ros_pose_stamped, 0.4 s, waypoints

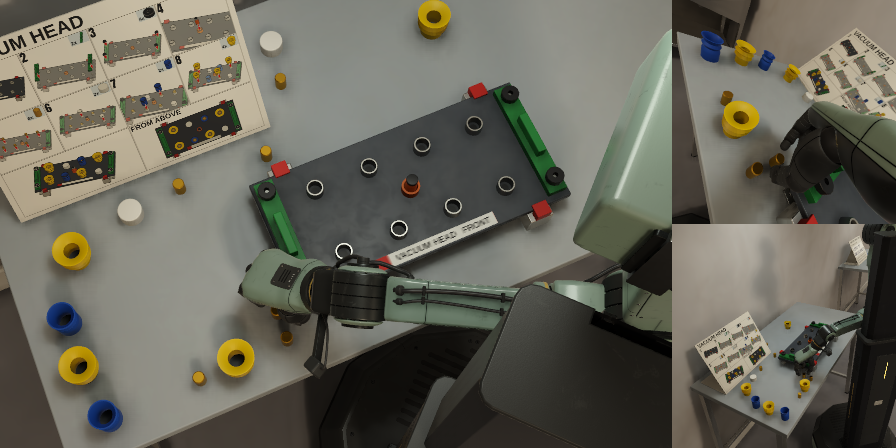R -15 378 875, 0 0 -100, 8 100 0, 16, tips 20 32 148, 21 82 150, 8 52 89, -13 48 80. Base. Camera -296 164 2245, 30 13 -94, 41 -91 1
pose: {position: {x: -0.0150, y: 0.3782, z: 0.8746}, orientation: {x: 0.038, y: 0.999, z: 0.001, w: 0.000}}
gripper: {position: 0.0165}
thumb: {thumb_x: 0.0198, thumb_y: 0.0317, thumb_z: 0.1483}
index: {index_x: 0.0206, index_y: 0.0823, index_z: 0.1496}
middle: {middle_x: 0.0077, middle_y: 0.0524, middle_z: 0.0894}
ring: {ring_x: -0.0135, ring_y: 0.0484, ring_z: 0.0798}
base: {forward: 0.0000, left: 0.0000, turn_left: 0.000}

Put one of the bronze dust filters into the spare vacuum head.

pose: {position: {x: -0.0150, y: 0.3783, z: 0.8716}, orientation: {x: 0.038, y: 0.999, z: 0.001, w: 0.000}}
gripper: {position: 0.0085}
thumb: {thumb_x: 0.0199, thumb_y: 0.0370, thumb_z: 0.1483}
index: {index_x: 0.0207, index_y: 0.0765, index_z: 0.1497}
middle: {middle_x: 0.0077, middle_y: 0.0526, middle_z: 0.0897}
ring: {ring_x: -0.0134, ring_y: 0.0487, ring_z: 0.0797}
base: {forward: 0.0001, left: 0.0000, turn_left: 0.000}
